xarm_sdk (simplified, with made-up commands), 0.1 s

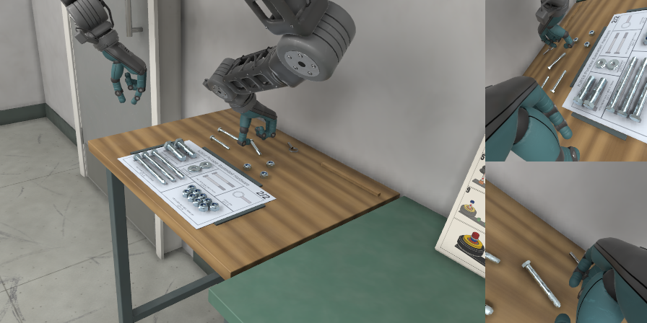R 426 23 37, 2 0 -100, 100 3 2, 23, tips 17 21 106, 16 73 108, 6 43 74, -10 40 66. L 182 246 129, -8 5 -100, -84 54 10, 4, tips 15 -33 124, 16 -61 126, 6 -44 74, -10 -40 66. Base. Camera -296 -847 568, 55 70 -46, 80 -59 5
right.set_servo_cartesian([425.5, 22.7, 37.0, 178.6, 0.0, 91.9])
right.set_gripper_position(200)
right.move_thumb(16.5, 20.5, 106.4)
right.move_index(16.5, 73.1, 107.8)
right.move_middle(5.9, 43.1, 74.0)
right.move_ring(-9.7, 40.1, 65.9)
left.set_servo_cartesian([182.2, 246.4, 128.8, 174.5, 0.2, -122.7])
left.set_gripper_position(40)
left.move_thumb(15.1, -33.0, 124.2)
left.move_index(15.7, -61.0, 125.5)
left.move_middle(6.2, -43.9, 74.1)
left.move_ring(-9.8, -39.9, 65.7)
base.move(0.0, 0.0, 0.0)

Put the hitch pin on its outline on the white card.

right.set_servo_cartesian([457.4, 19.5, 37.0, 178.2, 0.3, 83.4])
right.set_gripper_position(201)
right.move_thumb(16.7, 20.1, 106.3)
right.move_index(16.3, 73.1, 107.7)
right.move_middle(5.7, 43.2, 73.5)
left.set_servo_cartesian([182.0, 246.5, 128.8, 174.5, 0.1, -122.7])
left.move_thumb(15.3, -33.2, 124.3)
left.move_index(15.6, -60.2, 125.5)
left.move_middle(6.1, -44.0, 74.1)
left.move_ring(-9.9, -40.5, 65.1)
base.move(0.0, -0.1, 0.0)
